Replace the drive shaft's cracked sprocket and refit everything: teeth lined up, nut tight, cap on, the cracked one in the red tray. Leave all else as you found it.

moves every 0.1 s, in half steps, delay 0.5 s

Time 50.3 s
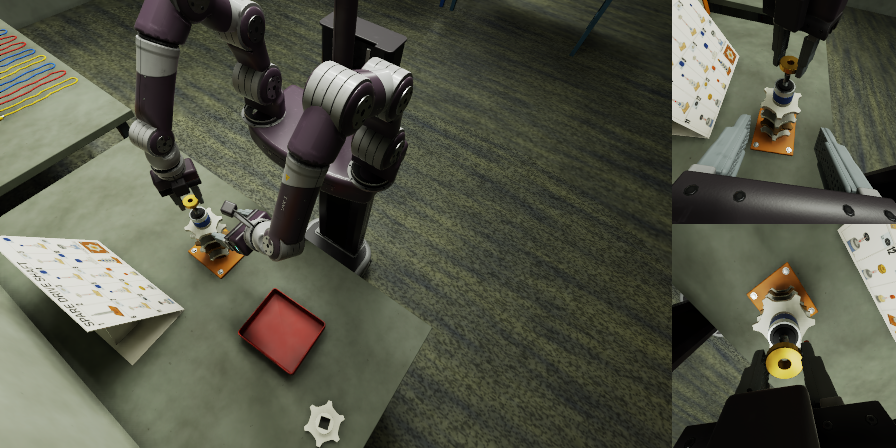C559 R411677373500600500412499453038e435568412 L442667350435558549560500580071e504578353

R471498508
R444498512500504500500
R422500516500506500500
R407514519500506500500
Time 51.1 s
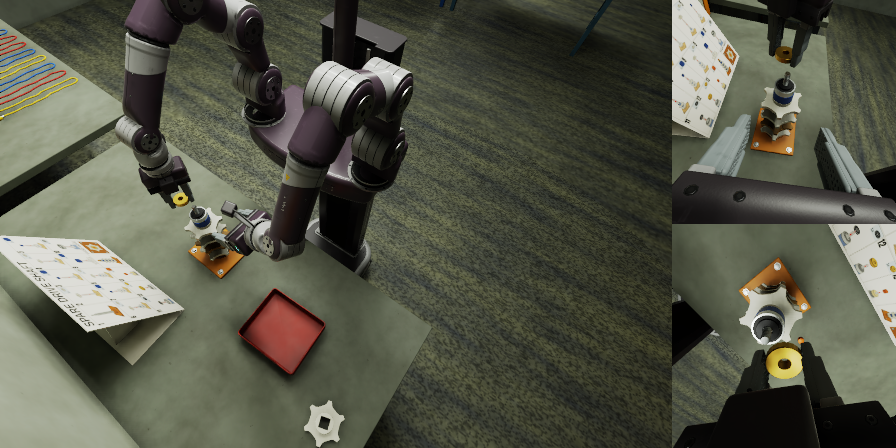C559 R402677374500600500411500454038e432568412 L442667350435558549560500580071e504578353

R469606507498506504500
R473608508499508502500
R473608508499508502500
R474608507499506502500
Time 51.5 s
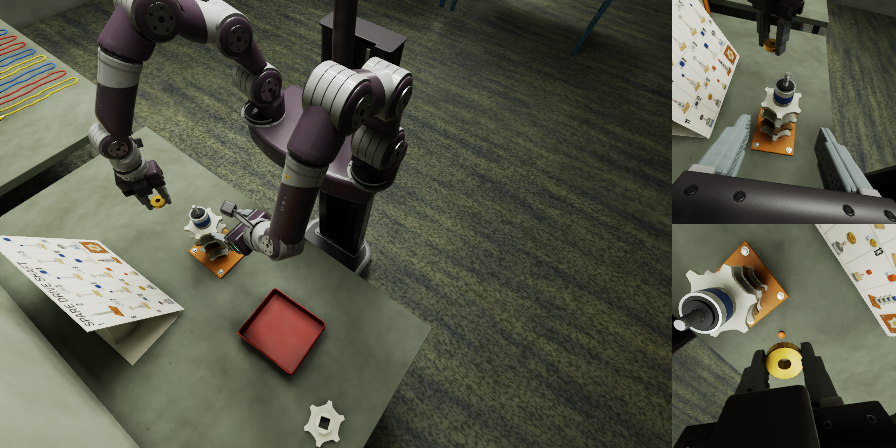C559 R386684377501600500409501458038e419576409 L442667350435558549560500580071e504578353

R474608507499506502500
R474604507499506502500
R477598506499506502500
R487584504
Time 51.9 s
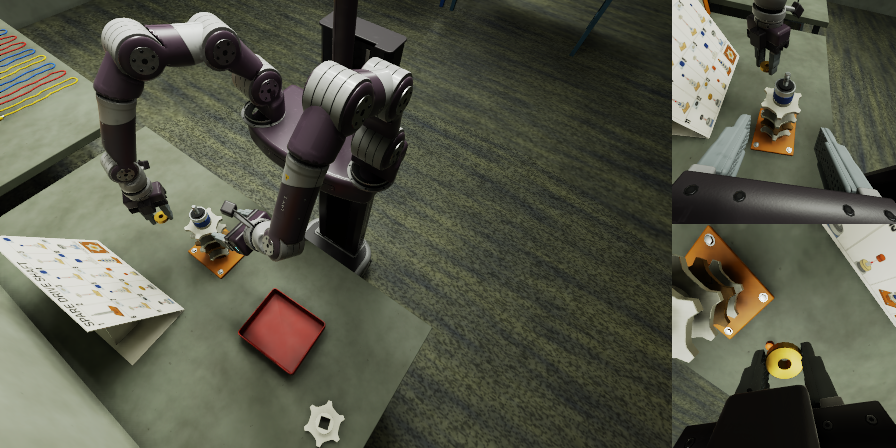C559 R377710379501600500407501464038e407591403 L442667350435558549560500580071e504578353

R494568503
R499548502
R502532501
R503518499
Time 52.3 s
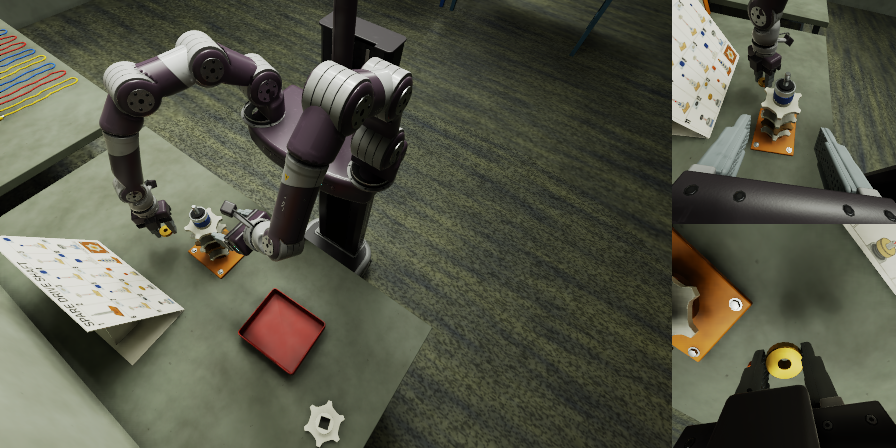C559 R371732380501600500405500467038e397611400 L442667350435558549560500580071e504578353

R501510498
R502504501
R502502501
hold
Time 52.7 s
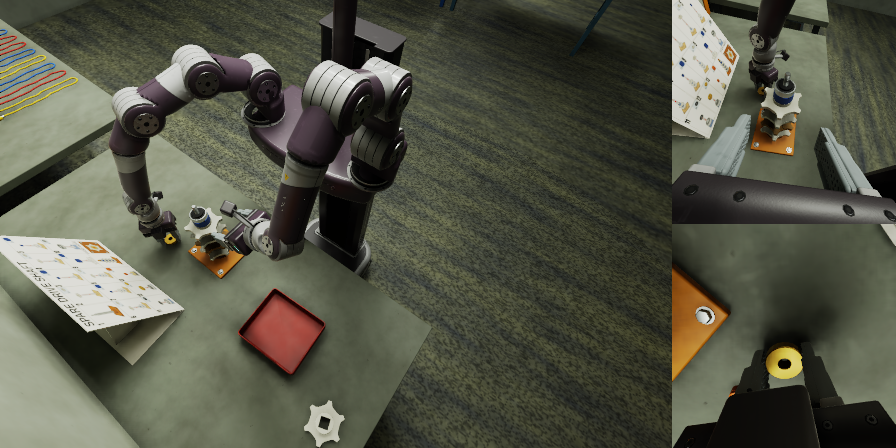C559 R369746381500600500405500468038e394625399 L442667350435558549560500580071e504578353

hold
R502500501500500500516
R502496501
R502484501
